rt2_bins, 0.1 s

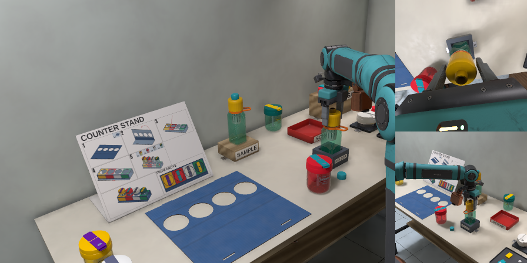R 652 -349 974, 0 0 -100, 14 -99 0, 68. Camera -263 613 1534, 83 -38 -41, -46 -88 -10

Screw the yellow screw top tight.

0 128 129 127 128 128 168 98
